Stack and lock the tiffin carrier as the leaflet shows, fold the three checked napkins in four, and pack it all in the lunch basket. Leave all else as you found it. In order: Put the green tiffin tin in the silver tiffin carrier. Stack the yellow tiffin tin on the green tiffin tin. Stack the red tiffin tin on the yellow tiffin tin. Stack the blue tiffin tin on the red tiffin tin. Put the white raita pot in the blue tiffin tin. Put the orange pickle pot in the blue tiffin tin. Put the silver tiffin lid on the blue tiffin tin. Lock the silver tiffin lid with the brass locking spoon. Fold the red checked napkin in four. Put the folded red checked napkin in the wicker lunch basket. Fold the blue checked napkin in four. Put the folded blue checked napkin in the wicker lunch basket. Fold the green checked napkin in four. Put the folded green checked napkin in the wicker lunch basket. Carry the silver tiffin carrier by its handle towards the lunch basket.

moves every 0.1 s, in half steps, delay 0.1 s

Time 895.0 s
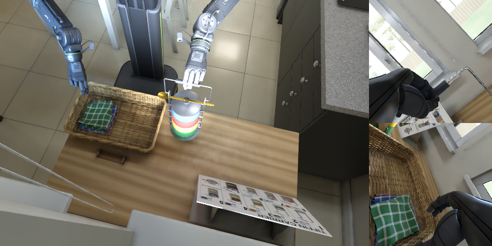C565 R403724396484597485536491407056t512505604i520573605m505574605r492534555l482533550e355666482 L509671365488584447518554582000t514462602i520457604m505464601r492464547l481465543e561629467

L496446507e514454486
L496446507e511454483
L498446506e512454486
L498448506e510456488
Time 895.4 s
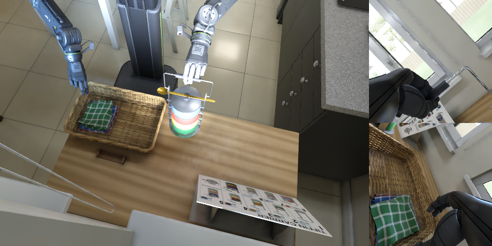C565 R403724396484597485536491407056t512505604i520573605m505574605r492534555l482533550e355666482 L509665365488584447518554582000t514462602i520457604m505464601r492464547l481465543e563624466

L498450506e508460488
L498454506e508462491
L498458506e503470490
L496462507e504474493
